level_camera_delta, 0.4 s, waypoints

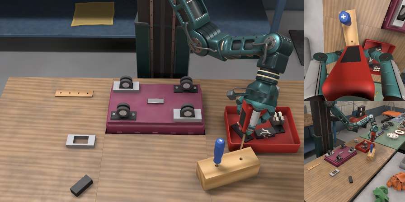R 289 871 755, -8 100 -4, 35 7 94, 31, tips 0 -30 151, 25 14 150, -11 6 147. Base. Camera 1096, -1 72 70, 100 1 0

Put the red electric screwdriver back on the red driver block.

R500497504499500500501t500546470i453469455m536477461 B520500505
